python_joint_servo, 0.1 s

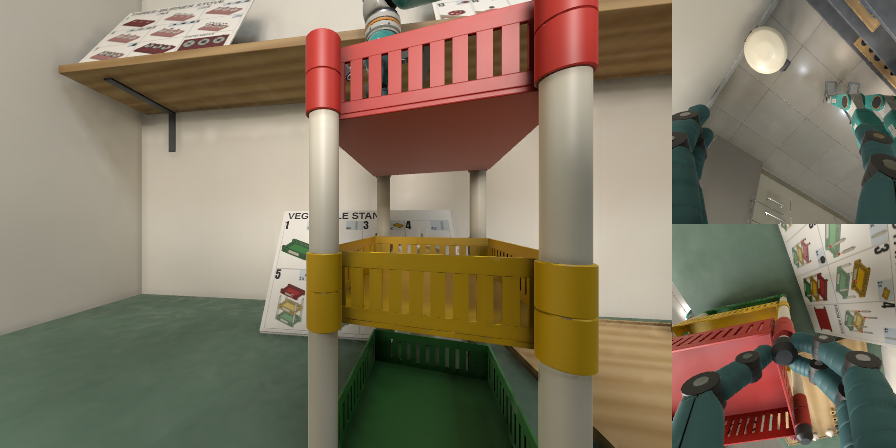R joints 135 60 -102 52 -61 109 -106, 536 -309 1254, 0 -1 -100, 57 -82 1, 13, tips 0 -17 145, 12 14 146, -12 11 146. L joints 99 134 -74 115 -66 101 -84, 234 522 1116, 0 0 -100, 0 -100 0, 126, tips 0 75 145, 12 -74 147, -12 -74 147. Torso joints 468. Base. Head -27 0. Camera 188 -41 1091, 89 -45 0, -45 -89 0
right.servo_j([2.359, 1.056, -1.784, 0.910, -1.058, 1.908, -1.850])
right.gripper.move(0.013)
right.move_thumb(0.000, -0.017, 0.145)
right.move_index(0.012, 0.014, 0.146)
right.move_middle(-0.012, 0.011, 0.146)
left.servo_j([1.728, 2.336, -1.292, 2.009, -1.151, 1.756, -1.462])
left.gripper.move(0.126)
left.move_thumb(0.000, 0.075, 0.145)
left.move_index(0.012, -0.074, 0.147)
left.move_middle(-0.012, -0.074, 0.147)
torso.move(0.468)
base.move(0.000, 0.000, 0.000)
head.move(-0.472, 0.000)

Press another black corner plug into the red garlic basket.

right.servo_j([2.345, 1.077, -1.780, 0.960, -1.057, 1.881, -1.828])
right.gripper.move(0.000)
right.move_thumb(0.000, 0.001, 0.138)
right.move_index(0.012, -0.003, 0.139)
right.move_middle(-0.012, -0.002, 0.140)
